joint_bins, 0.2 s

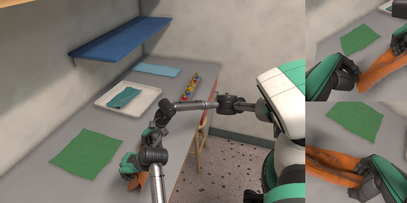R joints 75 34 -56 98 55 -90 59, 569 -79 44, -28 18 -94, 96 -4 -29, 44, tips 15 18 124, 21 76 125, 4 76 125, -13 77 122, -28 79 110. L joints 77 46 -56 115 53 -80 60, 558 91 109, -1 -22 -98, -100 7 0, 0, tips 15 -52 119, 22 -59 125, 4 -56 125, -12 -52 122, -28 -54 109. Torso joints 151. Base. Camera 277 526 760, 35 -75 -56, -92 -40 -5

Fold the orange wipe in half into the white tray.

129 126 128 124 131 126 127 113 128 130 128 128 126 128 128 126 128 128 126 128 128 127 128 128 128 128 128 128 128 128 0 128 128 128 128 128 128 128 128 128 128 128 128 128 128 128 128 128 128 128
